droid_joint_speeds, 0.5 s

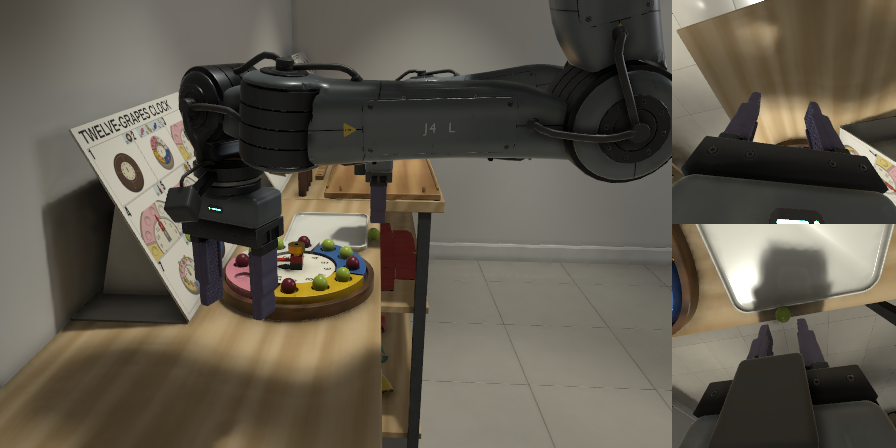R joints -23 -3 9 108 -8 -85 -17, 286 -280 56, 0 0 -100, 26 -97 0, 35. L joints -20 -10 15 117 -39 -97 -78, 300 250 122, 0 0 -100, 99 -16 0, 59. Torso joints 669. Base. Camera 14 746 403, 31 -89 -33, -94 -33 0

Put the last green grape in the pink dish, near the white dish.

[0.03, 0.03, -0.02, -0.17, 0.01, 0.14, 0.02, 0.62, 0.00, 0.00, 0.00, 0.00, 0.00, 0.00, 0.00, 0.37, 0.000, 0.000, 0.000, 0.000]
